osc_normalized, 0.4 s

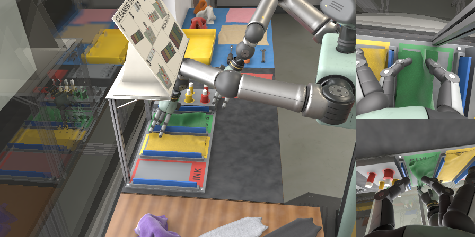R 527 -9 139, 43 15 -89, -19 98 8, 25, tips 0 -22 145, 23 103 129, 0 20 147, -23 101 131. L 778 102 34, 46 9 -89, 20 -98 1, 27, tips 0 31 146, 23 -102 129, 0 -15 147, -23 -102 130. Base. Camera 142 1447 1097, 30 -76 -58, -94 -33 -7

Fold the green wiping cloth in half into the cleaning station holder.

[0.000, 0.000, 0.000, 0.000, 0.000, 0.000, 0.60, 0.000, 0.000, 0.000, 0.000, 0.000, 0.000, 0.000, 0.000, 0.000, 0.000, 0.000, 0.000, 0.000, 0.000, 0.000, 0.000, 0.000, 0.000, 0.69, 0.000, -0.025, -0.003, 0.000, 0.000, 0.000, 0.000, 0.000, 0.000, 0.000, 0.000, 0.000, 0.000, 0.000, 0.000]
